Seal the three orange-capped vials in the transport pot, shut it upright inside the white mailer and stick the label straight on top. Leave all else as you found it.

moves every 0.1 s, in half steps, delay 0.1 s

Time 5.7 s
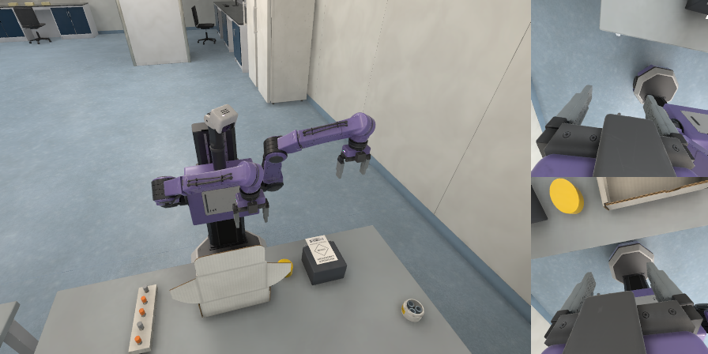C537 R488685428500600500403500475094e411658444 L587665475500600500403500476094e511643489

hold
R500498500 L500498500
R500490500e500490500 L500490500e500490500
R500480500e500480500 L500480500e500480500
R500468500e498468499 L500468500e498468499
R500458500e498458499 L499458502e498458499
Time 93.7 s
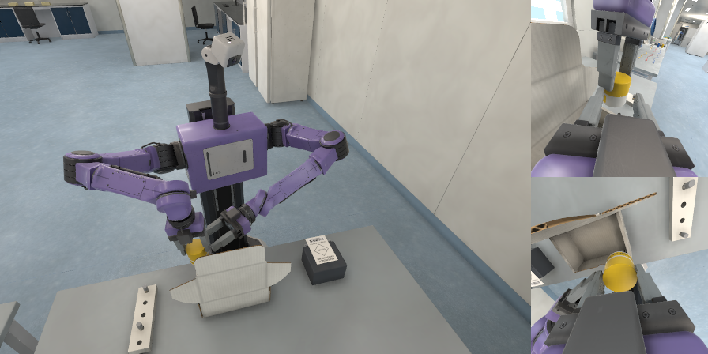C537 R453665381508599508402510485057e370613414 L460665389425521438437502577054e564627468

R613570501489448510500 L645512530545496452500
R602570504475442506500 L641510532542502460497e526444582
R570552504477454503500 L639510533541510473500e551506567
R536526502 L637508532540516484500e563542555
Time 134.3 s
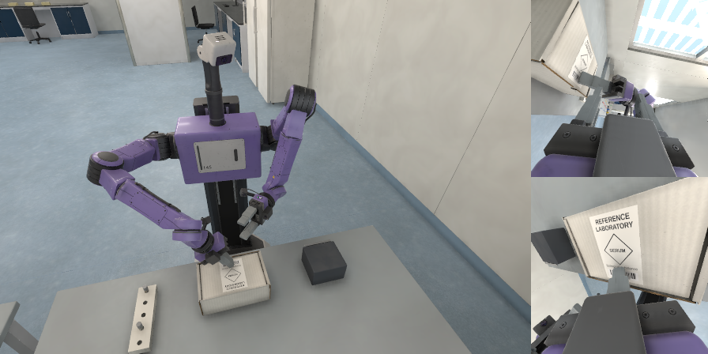C537 R473694391549586511417550477000e377622426 L482668403450507414496400494060e530586471

hold
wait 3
L503502495
hold
hold
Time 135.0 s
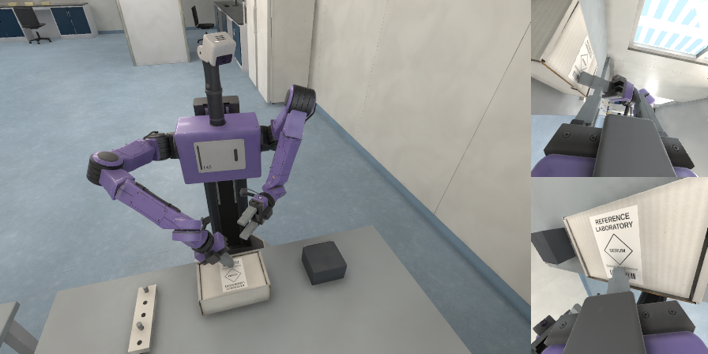C537 R473694391549586511417550477000e377622426 L482669403450507414496400494060e530586471

hold
hold
R501488498e497500501
R499464497500500500522e495490504
R497436498500500500500e489478510
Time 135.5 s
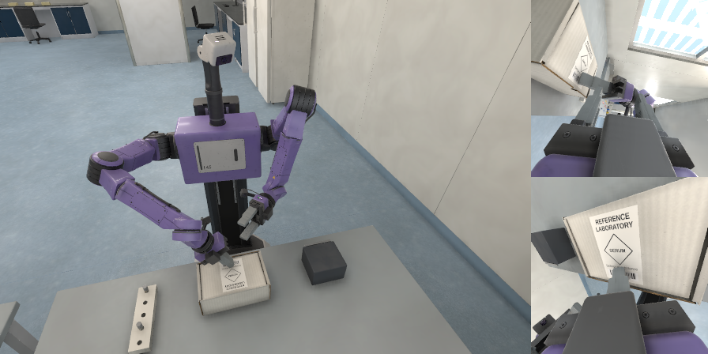C537 R473694391549586511417550477000e377622426 L482669403450507414496400494060e530586470

R489418498500500500540
R475408495500500500538
R464404490
R455402485 L500500500
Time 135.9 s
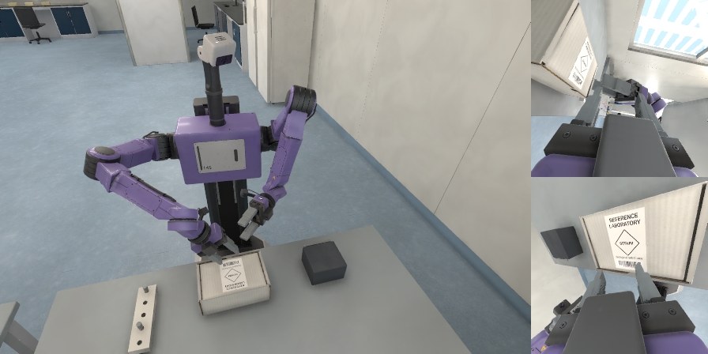C537 R471681390549586511417550477060e375618428 L482669403450507414496400494060e530586471

R454406487e472474520
R467434492
R483466497
hold
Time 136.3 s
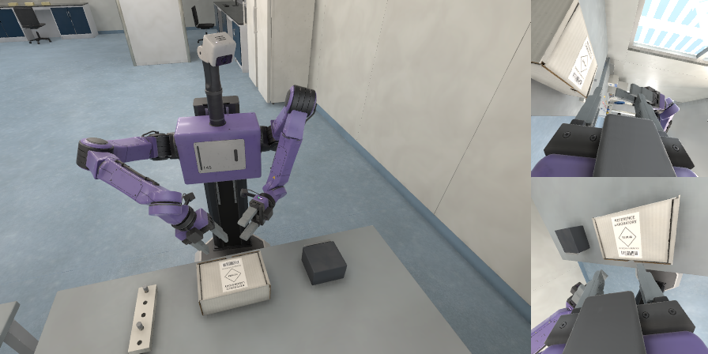C537 R464665388549586511417551477060e370612432 L482669403450507414496400494060e530586471

R501500498
hold
hold
hold
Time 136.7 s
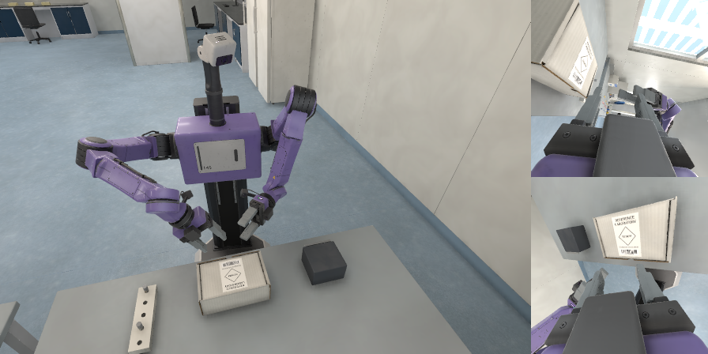C537 R463664388549586511417550477060e369612432 L482669403450507414496400494060e530586471

hold
hold
hold
hold
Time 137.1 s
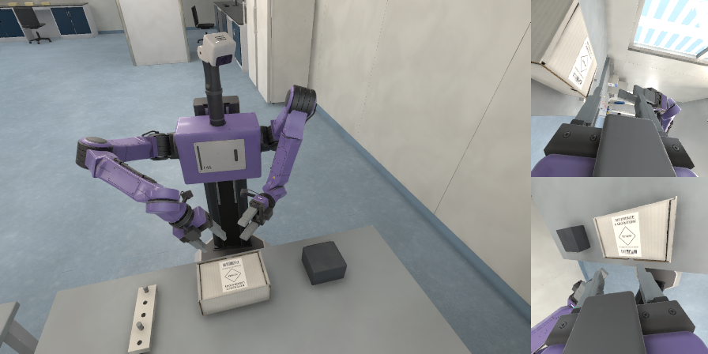C537 R463664388549586511417550477060e369612432 L482669403450507414496400494060e530586471

hold
hold
hold
hold
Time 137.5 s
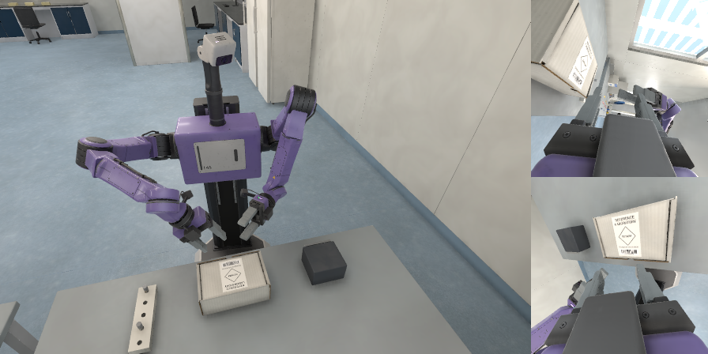C537 R463664388549586511417550477060e369612432 L482669403450507414496400494060e530586471

done
